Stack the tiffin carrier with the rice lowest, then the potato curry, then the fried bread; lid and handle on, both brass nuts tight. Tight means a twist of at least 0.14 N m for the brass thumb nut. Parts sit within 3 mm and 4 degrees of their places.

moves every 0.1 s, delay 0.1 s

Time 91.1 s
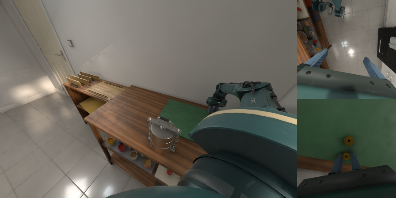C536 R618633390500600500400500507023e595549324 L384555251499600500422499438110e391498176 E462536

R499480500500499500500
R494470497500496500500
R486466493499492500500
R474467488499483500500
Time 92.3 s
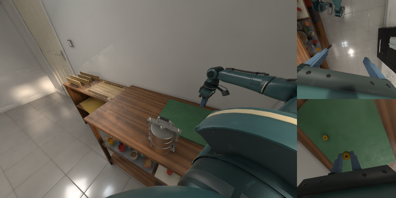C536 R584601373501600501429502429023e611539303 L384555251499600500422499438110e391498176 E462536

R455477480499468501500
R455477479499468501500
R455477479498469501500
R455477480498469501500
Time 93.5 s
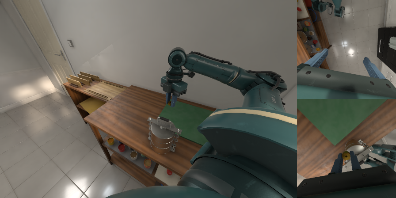C536 R523577344501600500561500421023e593542326 L384556251499600500422499438110e391498176 E462536

R453502478499470500500
R462511482499476500500
R473521488500483501500
R486522494500491501500
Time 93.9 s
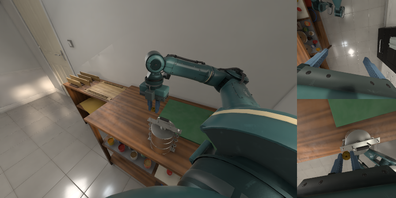C536 R504579335501600500589499454023e576543338 L384556251499600500422499438110e392498176 E462536

R496518498
R500510499
R501503500
hold
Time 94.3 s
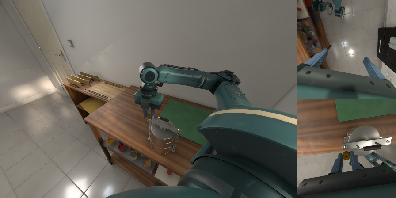C536 R500587333500600500592500462023e573546339 L384556251499600500422499438110e391498176 E462536

hold
hold
R500500500
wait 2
R502504505
R504508509
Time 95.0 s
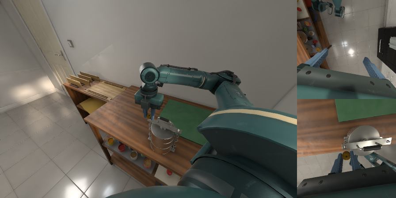C536 R500587333500600500592500462023e574546339 L384556251499600500422499438110e392498176 E462536

R504508508
R502507505
R500506502
R500506500
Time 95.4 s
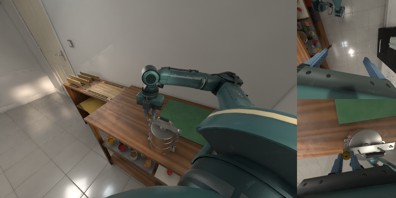C536 R501590336500600500592500461023e576547338 L384556251499600500422499438110e391498176 E462536

R500506500
R500506500
R500504500
hold
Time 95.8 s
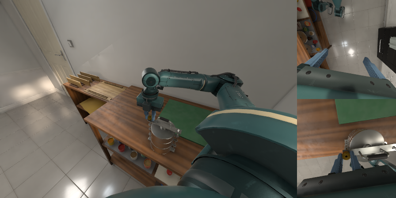C536 R501592336500600500592500461023e576548338 L384556251499600500422499438110e391498176 E462536

hold
R500503500500522500500e501497500
R500503500500544499500
R501503500500552499500
R501503499500552499500
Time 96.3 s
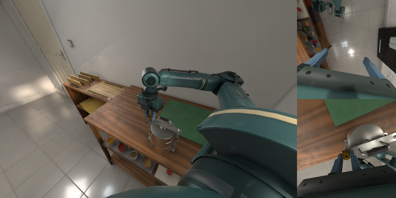C536 R501592337500600500575500434023e576546338 L384556251499600500422499438110e392498176 E462536

R501503499500552499500
R501503499500553499500
R501503499500553499500
R501503498500552499500e501498500
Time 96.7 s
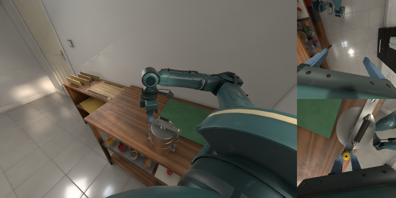C536 R501592337500600500506500400023e576547338 L384556251499600500422499438110e392498176 E462536

R501503498500552499500
R501503498500553499500
R502503498500553499500
R501503497500553499500
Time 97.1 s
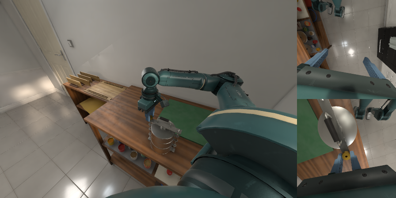C536 R501592337500600500433500426023e576547338 L384556251499600500422499438110e392498176 E462536

R501503497500553499500
R501503497500552499500e501498500
R501503498500552499500
R501503498500552499500
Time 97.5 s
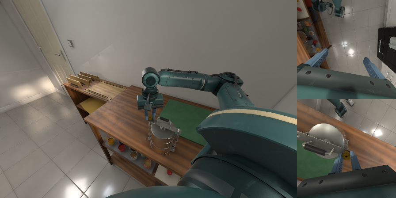C536 R501592337500600500400500496023e576547338 L384556251499600500422499438110e392498176 E462536

R501503498500553499500
R500503498500553499500
R500503498500552499500
R500503498500549499500e498497501
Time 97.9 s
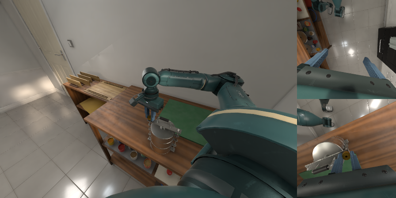C536 R501592337500600500427500568023e576547338 L384556251499600500422499438110e392498176 E462536

R500503498500531499500
hold
hold
hold
